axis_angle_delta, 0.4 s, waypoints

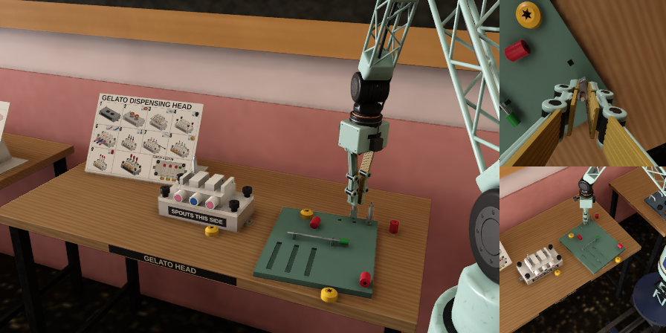R 366 -631 103, 0 0 -100, -59 -81 0, 12. Base. Camera 206 712 765, 32 -86 -40, -93 -36 2

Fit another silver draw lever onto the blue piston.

position: 14.6 2.5 5.4; rotation: 0.17 0.14 -0.97 1.0; gripper: 0.7
base: 0.0 0.0 0.0
